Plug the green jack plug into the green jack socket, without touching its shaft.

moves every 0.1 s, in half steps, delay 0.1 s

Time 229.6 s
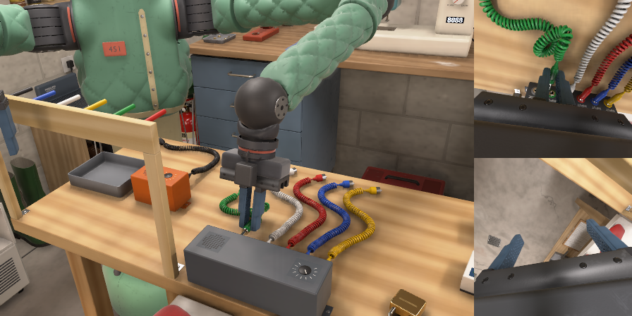C528 R398570394500600500598500522110e293532464 L499617406487596476588500452012e575539524

L497496501
hold
L497496501
hold
hold
hold
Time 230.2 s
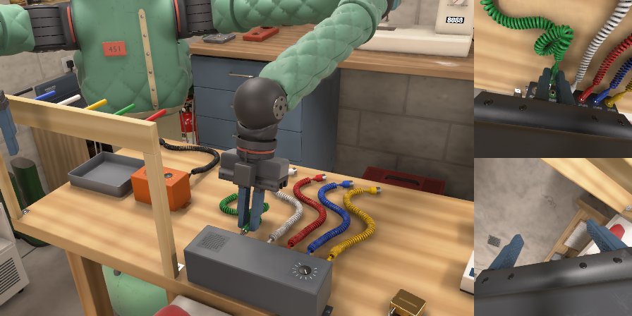C528 R397570393500600500598500522110e293532464 L499617405487596476588500452012e575539523

L502498501
L503500499500498500500
L503500497
L506502495
L506502495
L506502495
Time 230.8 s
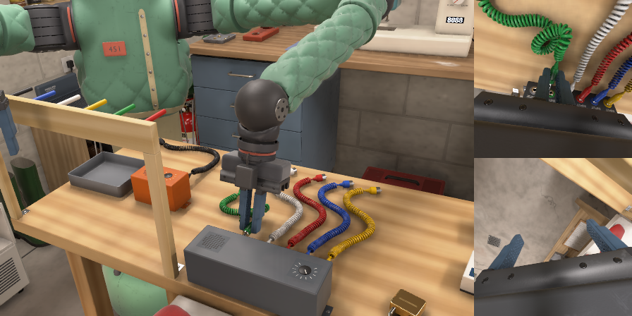C528 R397570393500600500598500522110e293532464 L500618404487596476588500453012e575540523

L504500495
L500500494
L496498492
L496498492
L496498492
